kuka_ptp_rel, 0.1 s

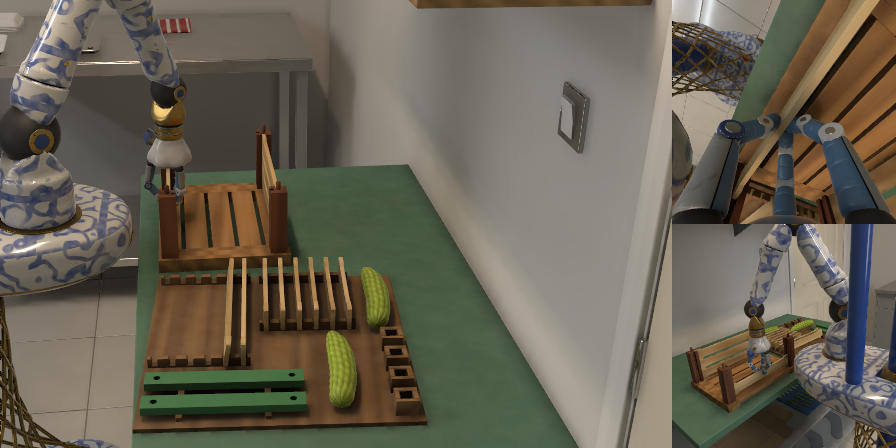R joints -32 23 8 134 -4 24 41, 305 204 74, -3 1 -100, 100 1 -3, 3, tips 0 -12 146, 5 6 144, -5 6 144. Torso joints 572. Base. Camera 345 -1760 956, 15 89 -43, 99 -15 2

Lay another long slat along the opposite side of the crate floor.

PTP_REL {A1 -0.11, A2 0.63, A3 -0.15, A4 -0.05, A5 -0.13, A6 -0.59, A7 0.07}
GRIP(13.5)
